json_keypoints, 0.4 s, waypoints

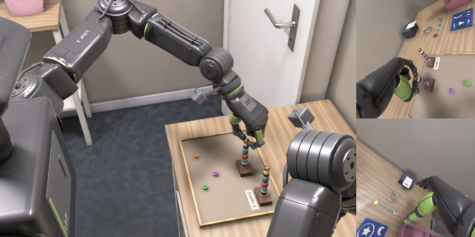R 573 -194 304, 0 0 -100, 100 0 0, 96, tips 15 -12 123, 21 106 124, 4 106 125, -13 107 122, -28 104 102. L 522 185 116, 0 0 -100, -69 73 0, 1, tips 14 -36 106, 23 -58 109, 7 -45 70, -10 -41 63, -22 -40 57. Base. Camera 271 -485 853, 9 73 -67, 98 -17 -5
{"right": {"points": [572.9, -193.9, 424.4, 514.7, -194.0, 304.6, 630.7, -194.0, 304.3], "thumb": [15.0, -12.0, 123.1], "index": [21.1, 105.6, 124.2], "middle": [4.0, 106.2, 125.3], "ring": [-12.5, 106.7, 121.6], "little": [-28.2, 104.4, 102.2]}, "left": {"points": [521.8, 185.5, 235.7, 514.7, 192.5, 115.7, 528.8, 177.5, 115.7], "thumb": [13.7, -35.6, 106.3], "index": [22.7, -57.9, 108.7], "middle": [6.7, -44.6, 69.7], "ring": [-9.8, -41.1, 62.7], "little": [-21.7, -40.1, 56.6]}, "base": [0.0, 0.0, 0.000]}

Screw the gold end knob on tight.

{"right": {"points": [573.0, -193.6, 424.5, 514.7, -193.7, 304.7, 630.7, -193.7, 304.3]}, "left": {"points": [521.7, 185.9, 233.4, 513.9, 193.5, 113.4, 528.8, 177.6, 113.4], "thumb": [6.2, -34.2, 106.3], "index": [29.0, -58.7, 108.5], "middle": [6.7, -44.6, 69.8], "ring": [-9.8, -41.1, 62.0], "little": [-21.5, -40.0, 56.7]}, "base": [0.1, 0.0, 0.000]}
